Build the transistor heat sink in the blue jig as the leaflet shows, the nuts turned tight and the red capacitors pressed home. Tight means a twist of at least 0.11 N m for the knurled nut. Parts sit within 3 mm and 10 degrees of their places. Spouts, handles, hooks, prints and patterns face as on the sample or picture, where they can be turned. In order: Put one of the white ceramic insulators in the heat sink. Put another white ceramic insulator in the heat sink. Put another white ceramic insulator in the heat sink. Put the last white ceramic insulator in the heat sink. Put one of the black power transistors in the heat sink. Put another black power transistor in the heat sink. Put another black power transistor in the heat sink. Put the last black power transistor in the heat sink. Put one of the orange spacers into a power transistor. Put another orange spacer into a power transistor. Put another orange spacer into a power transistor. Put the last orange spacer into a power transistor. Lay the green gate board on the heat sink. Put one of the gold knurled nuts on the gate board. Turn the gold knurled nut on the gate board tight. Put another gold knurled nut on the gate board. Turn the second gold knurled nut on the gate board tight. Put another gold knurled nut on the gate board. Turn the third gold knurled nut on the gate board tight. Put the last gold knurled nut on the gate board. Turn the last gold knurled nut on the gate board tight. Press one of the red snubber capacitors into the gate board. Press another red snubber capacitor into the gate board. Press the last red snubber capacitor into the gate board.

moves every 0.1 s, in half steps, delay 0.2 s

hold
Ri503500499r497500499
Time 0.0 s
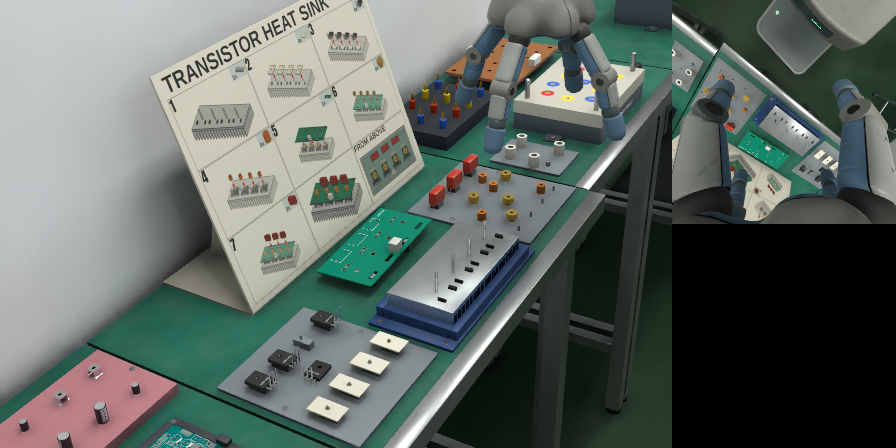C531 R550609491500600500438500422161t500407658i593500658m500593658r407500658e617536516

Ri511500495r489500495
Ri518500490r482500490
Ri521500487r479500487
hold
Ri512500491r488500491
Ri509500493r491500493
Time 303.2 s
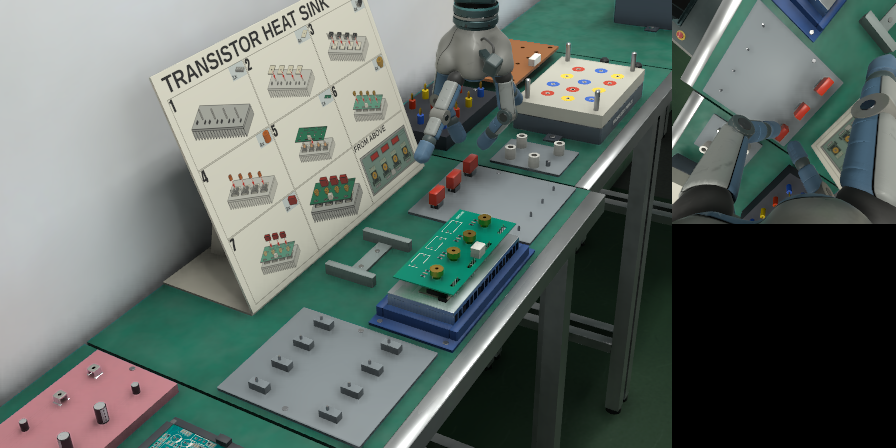C531 R539646550498600496420501560020t500481657i624500638m500519657r376500638e604555530

hold
hold
hold
hold
R500508500
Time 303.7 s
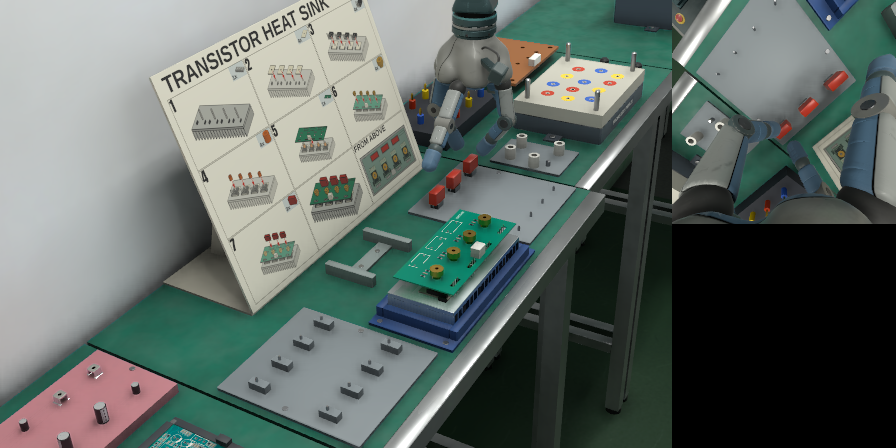C531 R539649553497600495416500554020t500481657i624500638m500519657r376500638e603556532

R500516500
R500520500
R500520500
R502518500
R500512500
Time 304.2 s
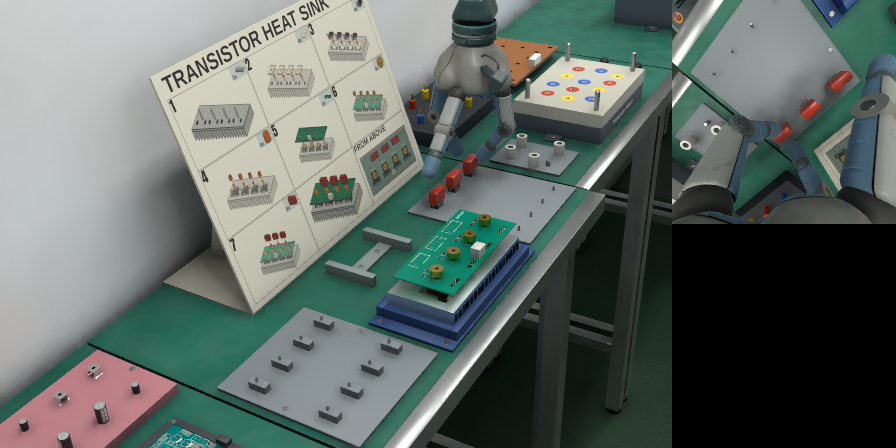C531 R539653553497600495416500554020t500481657i624500638m500519657r376500638e602556532

R500506500
hold
hold
Rt500505500m500495500
hold
Rt500505500m500495500
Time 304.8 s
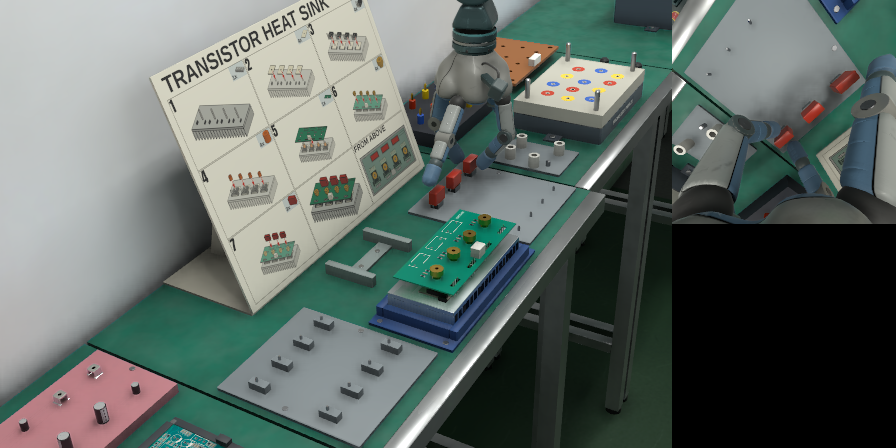C531 R539655553497600495416500554020t500481657i624500638m500519657r376500638e601557533

Rt500505500m500495500
Rt500505500m500495500
Rt500502499i499500501m500496498r501500500
Rt500501498i498500502r502500502
Ri497500503r504500503
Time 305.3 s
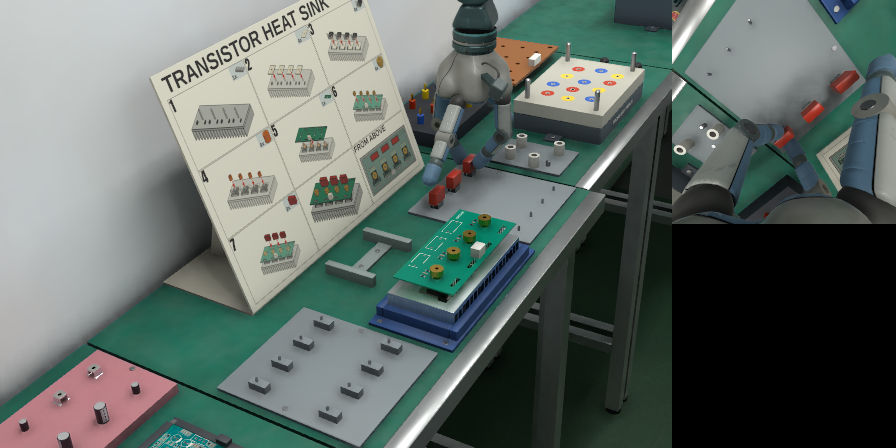C531 R539655553497600495416500554009t500487658i624500638m500514659r376500638e601557533

Ri497500503m500497498r505500505
hold
Rr504500503
Ri499500501r501500500
R500494500t500504498i498500502m500494497r501500500
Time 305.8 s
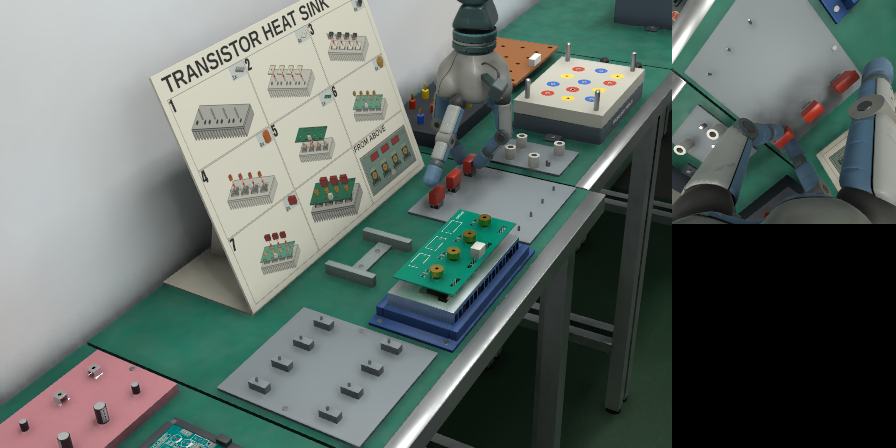C531 R539655553497600495416500554009t500486657i621500641m500514658r381500643e601557533

R500486500i496500503m500493496r506500504
R499472494t500505498i495500504
R495458482i495500504r506500504e515494490
R490450461i493500505r506500504e515490482
R484448434i495500504m500493497r506500504e512486472
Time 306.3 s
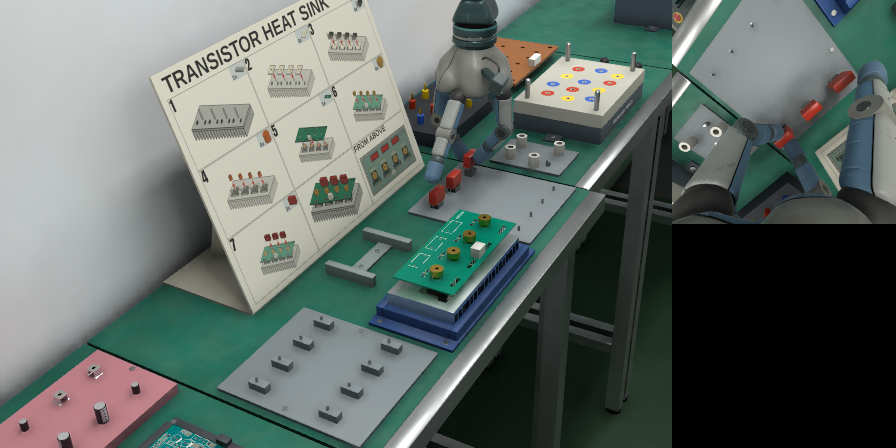C531 R539652552497600495416500554008t500486657i617500644m500513657r387500647e602556532

R478452408e503484465
R476464394i498500501r505500503e499490466
R476474392500498500500i501500500r504500503
R474480393
R474486391i499500501r502500501
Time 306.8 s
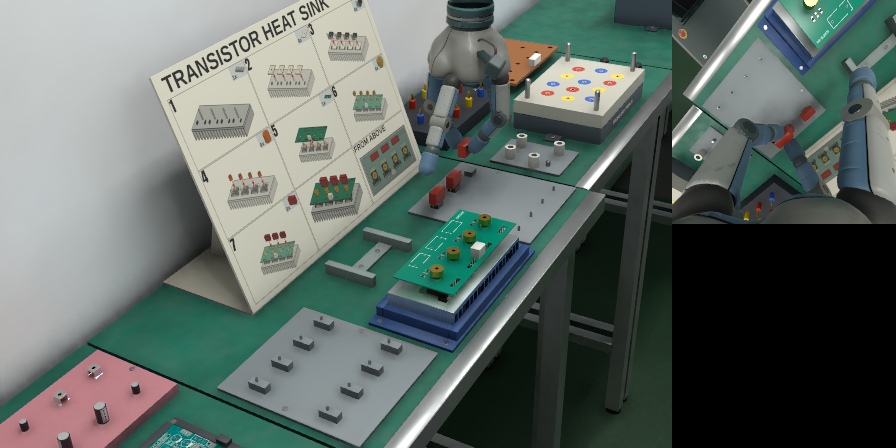C531 R536640537497600496416500555008t500487657i611500649m500514657r394500651e605553525

R476494388i499500500
R477502396i501500499r500500499
R478510408
R484518432
R492522463
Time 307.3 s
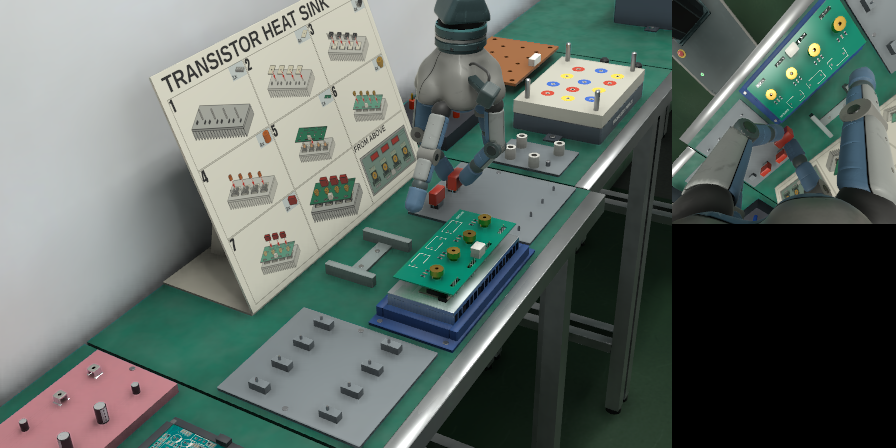C531 R529637506497600496416500554008t500487657i611500649m500514657r398500653e600552516

R498520488
R500510498
hold
hold
hold
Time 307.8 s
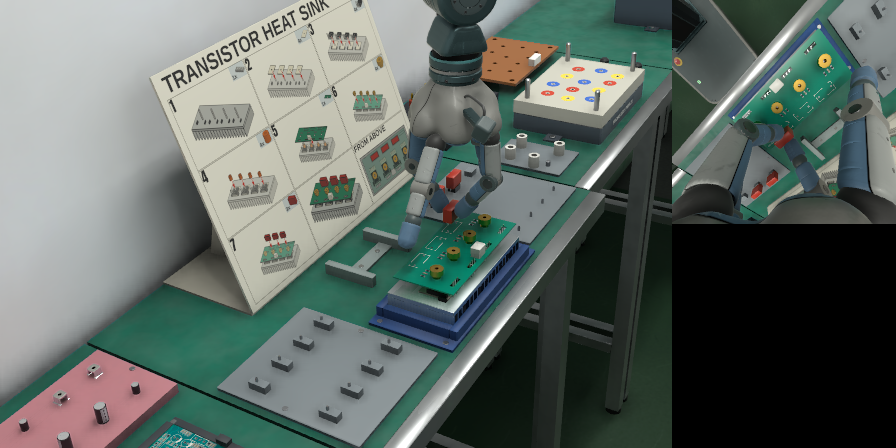C531 R527641496497600496416500554008t500487657i612500648m500514657r397500653e595553513

R500502500
R500504500
R500508500
R500508500
R502508500
R502506500
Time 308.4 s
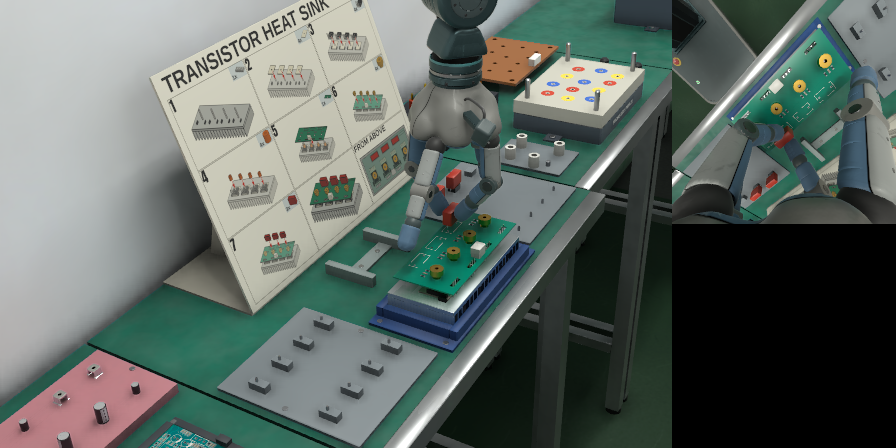C531 R527642496497600496416500554008t500487657i612500648m500514657r397500653e595553513

hold
hold
Rt500514492i502500498m500478487r497500499
Rt500527480m500460467r496500498
Rt500538467i501500499m500448443r499500500
R500502500i498500501m500448442r504500502
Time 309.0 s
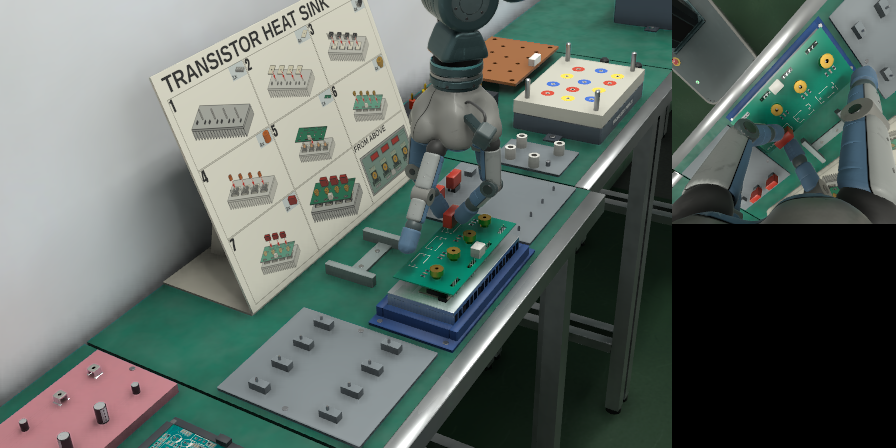C531 R527643496497600496416500554007t500487657i612500648m500513657r397500652e595553513

Ri497500502r506500503
R500502500t500536469i494500504r506500503
R500504500i493500505
R500506500
R502508500
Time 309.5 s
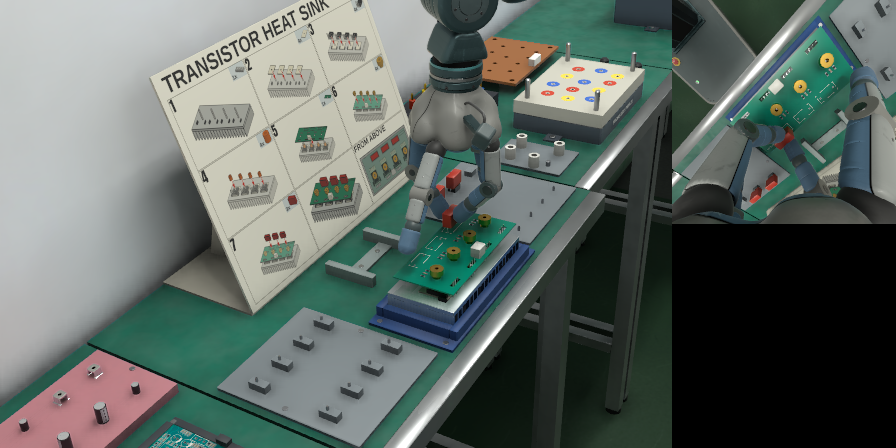C531 R527643496497600496416500554004t500489655i610500649m500512657r399500654e595553513

R502510500i502500498r502500501
R502512500
R500514500
R500516500i496500502
R502518500t500535470i493500504m500448441
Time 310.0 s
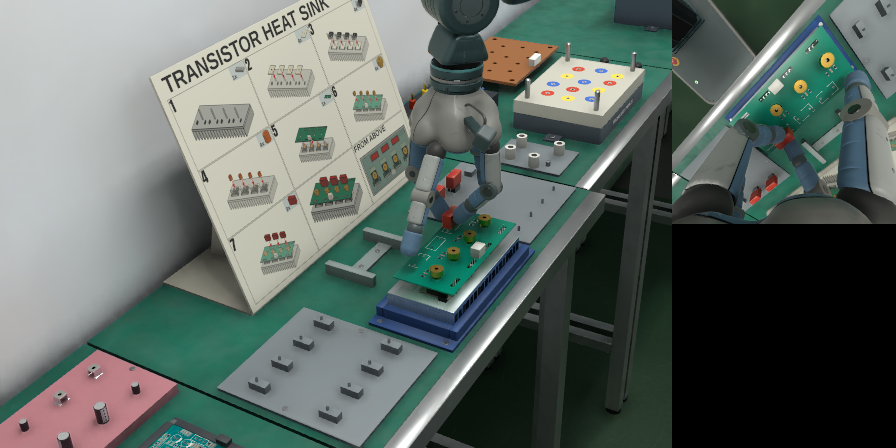C531 R527644496496600496416499554004t500489655i607500651m500512657r402500655e595553513

R502518500
R502520500t500535471i495500503
R502522500t500536469m500448442
hold
R500520500
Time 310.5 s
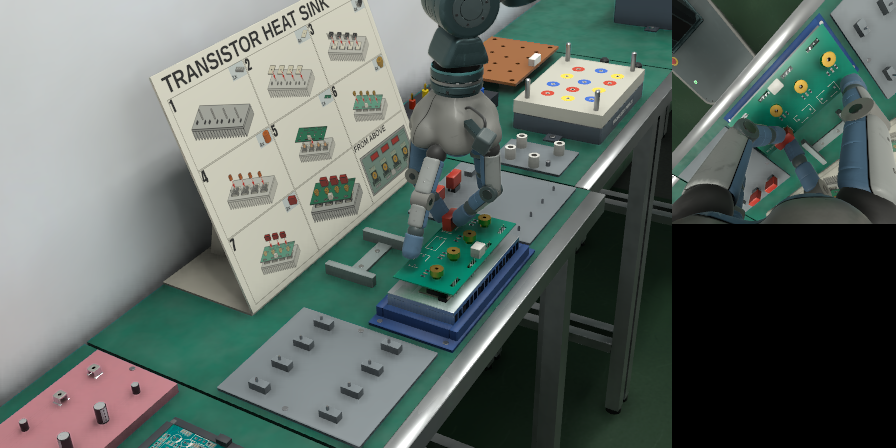C531 R527645496496600496416499554004t500490655i601500655m500512657r403500656e594553513

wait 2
R500514500
R500508500
R500502500
R500498500
R500498500
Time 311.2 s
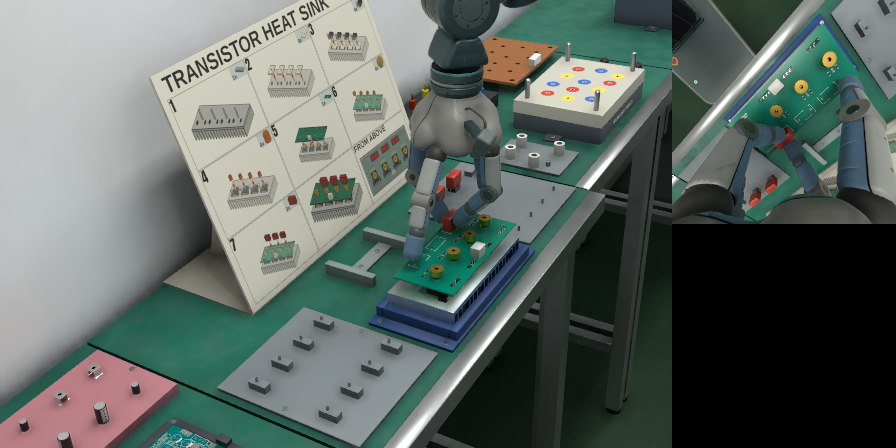C531 R527645496496600496416499554004t500490655i599500656m500513657r403500656e594553513

hold
R502498500
hold
hold
R500498500
Rt500525481m500460466
Rt500507496m500489494
Rt500499500m500502500
Rt500498500m500503500
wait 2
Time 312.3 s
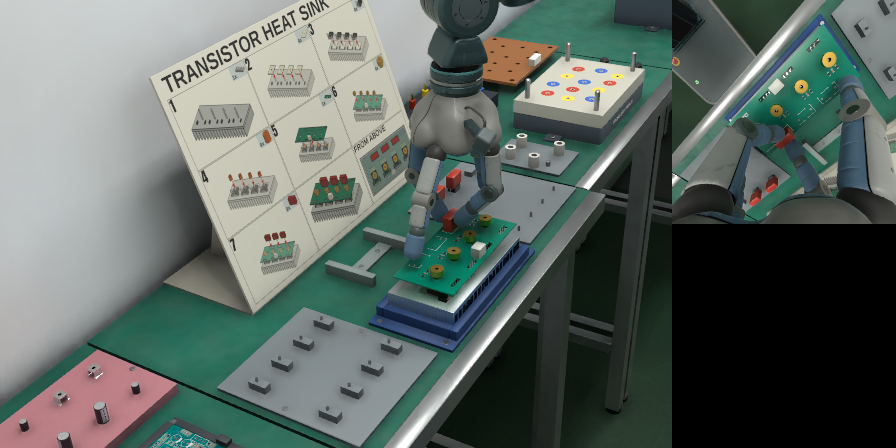C531 R527645496497600496416500554009t500487655i599500656m500515657r403500656e595553513

hold
hold
R500492500t500500499
R500482500
R501474504
R501472510502500498500t500499501i506500497m500502500r494500497
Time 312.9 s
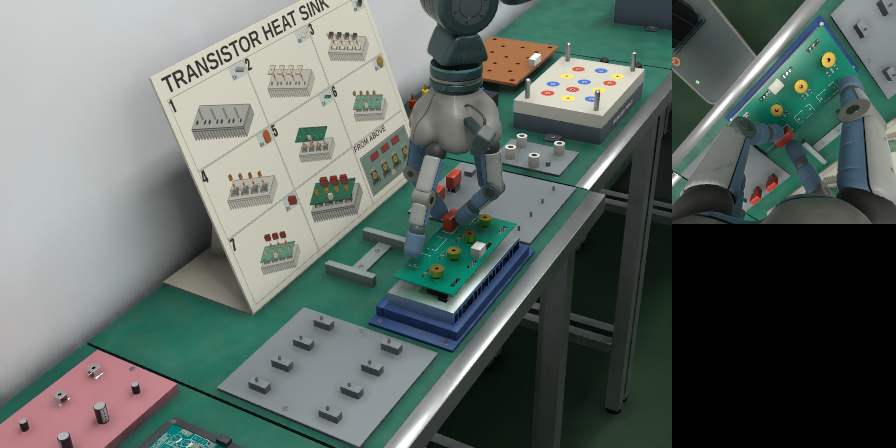C531 R527643496497600496416500554011t500486655i599500656m500516657r403500656e595553513

R503476532505500495500t500497502i513500492m500503500r484500491
R506482558509500495500t500496502i513500492r482500489
R510490581511500492500t500496502i512500492r483500489
R512498593513502492500i511500491r488500491
R511508600513502492500i509500493r492500493
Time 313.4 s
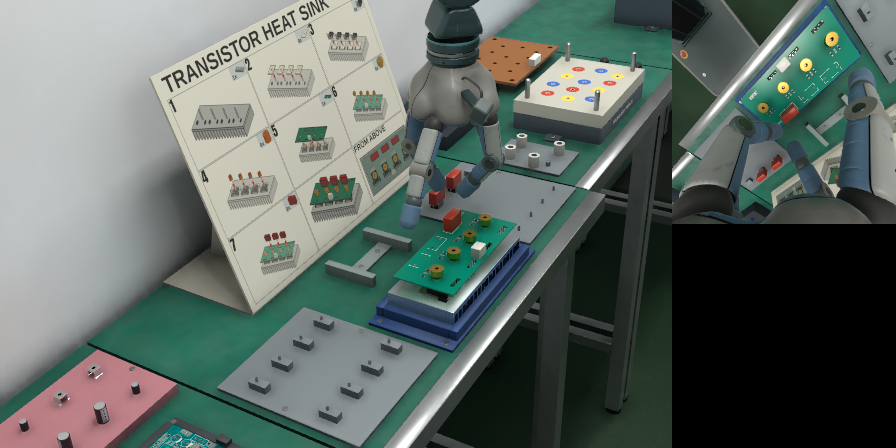C531 R528638505500600500416500554017t500483656i611500649m500519657r387500647e596552514

R511514600513500492500t500499500i507500494r495500496
R512522597515500492500i505500495
R512530593515500492500
R509538577513500492500r499500499
R507540560511500494500
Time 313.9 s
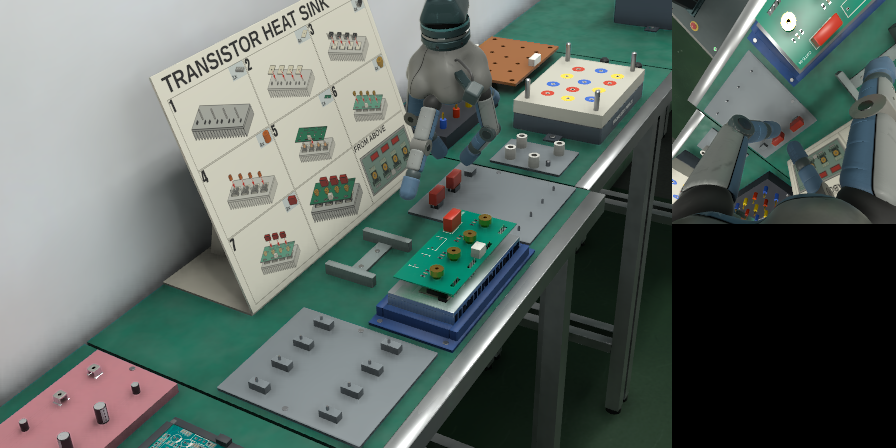C531 R531641530507599511416500554020t500481657i623500639m500519657r377500639e595554518

R503536534510500497500
R502526514506500497500
R500514502
hold
R500500500
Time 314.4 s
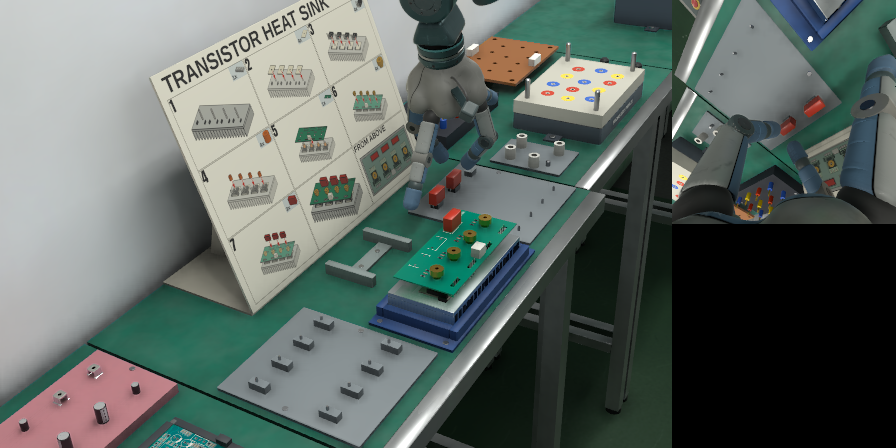C531 R532649541512598517416501554020t500481657i624500638m500519657r376500638e589556520

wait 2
R500508500500498500500
R500516500e501510504
R500520500500498500500
R500520502500498500500
R498518500
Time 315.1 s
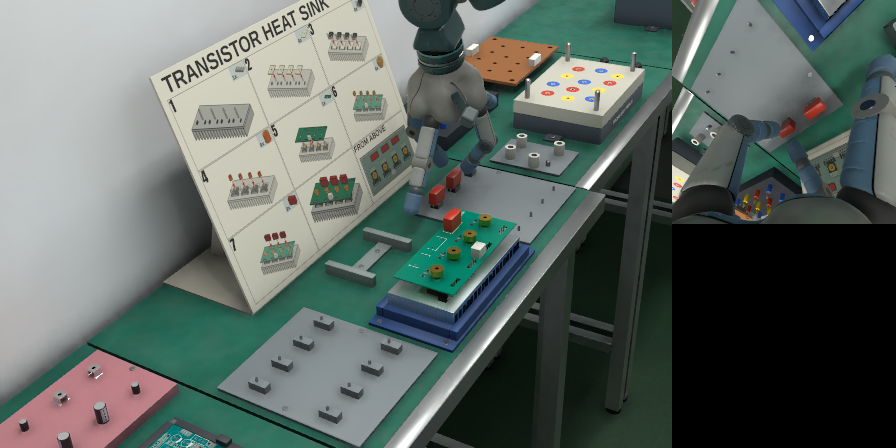C531 R532651541512598518415500553020t500481657i624500638m500519657r376500638e588557520

R498514500
R500508500
hold
hold
Rt500505500m500496500
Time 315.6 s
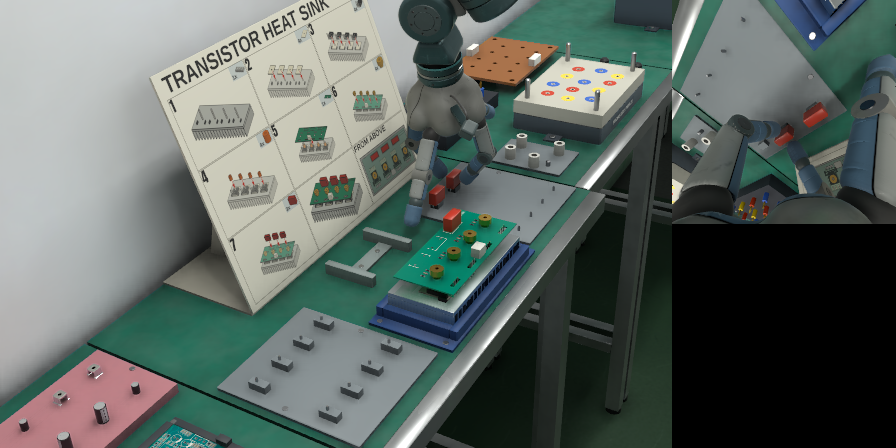C531 R532655542512598518415500553020t500481657i624500638m500519657r376500638e587559520

hold
Rt500505500
Rt500505500m500496500
Rt500505500m500496500
Rt500501499m500499499
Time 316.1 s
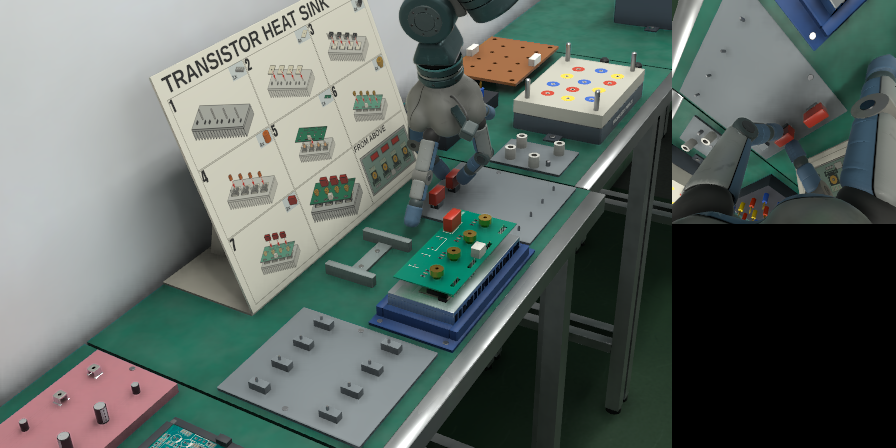C531 R532655542511598518415500553011t500486657i624500638m500516657r376500638e587559520

Rt500501498i498500501m500498498r502500501
Ri497500502m500497498r503500502
Rt500503499i496500504m500496498r504500504
Ri496500503m500496499r504500503
Ri496500504r504500504
